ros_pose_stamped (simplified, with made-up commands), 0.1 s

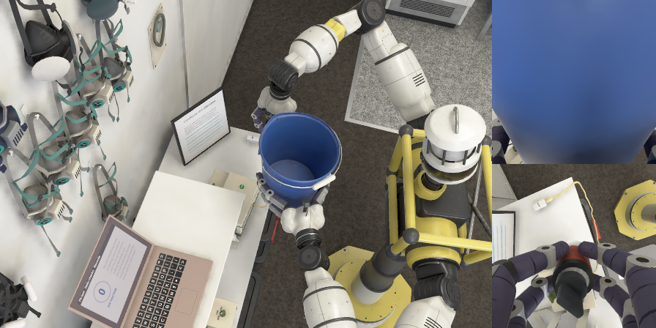R 641 -303 355, 1 0 -100, -89 46 -1, 13, tips 30 -19 232, 29 19 232, -29 27 233, -29 -29 234. L 558 12 498, 29 -95 -11, -96 -29 -1, 202, tips 29 126 227, 29 -118 232, -29 -110 237, -29 119 232. Camera 697 971 2128, 2 -52 -85, -99 -12 6
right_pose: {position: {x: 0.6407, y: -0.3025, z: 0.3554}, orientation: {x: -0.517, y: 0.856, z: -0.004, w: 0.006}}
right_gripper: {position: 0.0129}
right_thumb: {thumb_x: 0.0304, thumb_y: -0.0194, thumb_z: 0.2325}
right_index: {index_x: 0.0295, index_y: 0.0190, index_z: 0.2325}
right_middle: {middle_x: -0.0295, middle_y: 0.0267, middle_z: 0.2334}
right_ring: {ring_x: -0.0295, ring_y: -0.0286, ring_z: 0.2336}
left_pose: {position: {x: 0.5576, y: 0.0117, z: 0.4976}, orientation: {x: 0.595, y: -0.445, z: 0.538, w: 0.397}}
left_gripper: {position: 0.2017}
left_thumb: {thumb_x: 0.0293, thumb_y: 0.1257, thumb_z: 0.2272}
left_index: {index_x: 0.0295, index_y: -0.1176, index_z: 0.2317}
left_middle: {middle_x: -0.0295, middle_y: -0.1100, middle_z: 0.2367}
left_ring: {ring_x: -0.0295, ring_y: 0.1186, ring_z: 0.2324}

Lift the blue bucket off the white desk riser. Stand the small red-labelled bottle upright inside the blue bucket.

right_pose: {position: {x: 0.6156, y: -0.2947, z: 0.4004}, orientation: {x: -0.554, y: 0.833, z: 0.001, w: -0.001}}
right_gripper: {position: 0.0001}
right_thumb: {thumb_x: 0.0294, thumb_y: -0.0029, thumb_z: 0.2249}
right_index: {index_x: 0.0295, index_y: -0.0077, index_z: 0.2197}
right_middle: {middle_x: -0.0295, middle_y: -0.0041, middle_z: 0.2205}
right_ring: {ring_x: -0.0295, ring_y: 0.0042, ring_z: 0.2198}
left_pose: {position: {x: 0.5207, y: -0.0063, z: 0.4798}, orientation: {x: 0.573, y: -0.479, z: 0.511, w: 0.425}}
left_thumb: {thumb_x: 0.0295, thumb_y: 0.1091, thumb_z: 0.2328}
left_index: {index_x: 0.0295, index_y: -0.0889, index_z: 0.2393}
left_middle: {middle_x: -0.0295, middle_y: -0.0747, middle_z: 0.2438}
left_ring: {ring_x: -0.0295, ring_y: 0.0812, ring_z: 0.2414}
